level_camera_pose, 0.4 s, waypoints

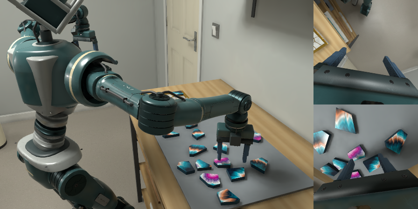R 230 565 712, 0 100 1, 98 1 -19, 71. L -375 362 1330, 0 100 0, -89 0 46, 110. Base. Camera 619, -2 45 89, 100 4 0
R557641428500600501598501481071 L406590583500600500411500546110 B500500500

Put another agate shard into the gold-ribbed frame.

R559643420500600500598500478071
